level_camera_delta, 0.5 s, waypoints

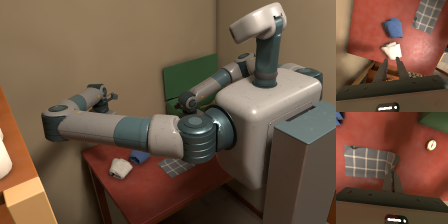R 72 897 1218, 11 99 8, 82 -13 56, 5. L -325 787 1122, 6 100 4, 86 -3 -51, 29. Base. Camera 980, -4 50 86, 100 7 0

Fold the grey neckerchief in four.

R450484467509500488502 L500500500 B500500500
